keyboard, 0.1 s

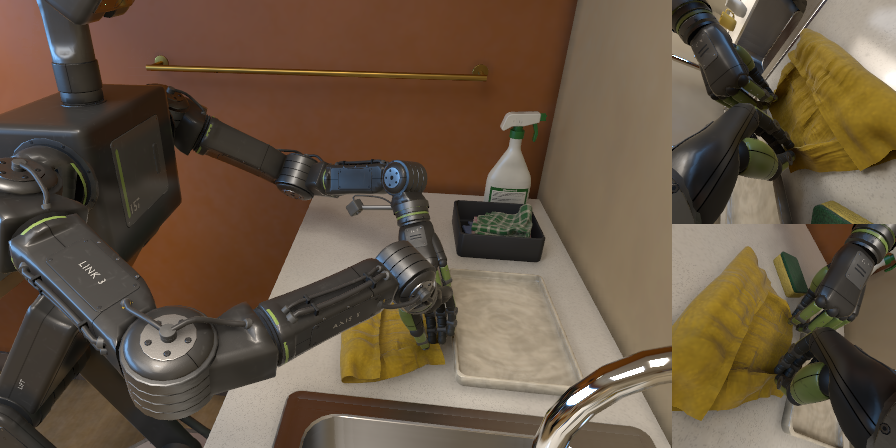R 145 541 633, 25 97 -6, 23 0 97, 0, tips 15 44 122, 21 56 125, 4 55 124, -13 53 122, -28 55 109. L 160 541 752, 27 96 -1, 5 0 100, 0, tips 16 -42 123, 21 -56 125, 4 -54 124, -12 -51 122, -28 -53 109. Base. Camera 1483, 0 46 89, 100 0 0

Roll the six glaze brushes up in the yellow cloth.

R> a3 r3 k1 l2 L> a3 r3 l2 thumb 0 -1 -1 index 0 1 0
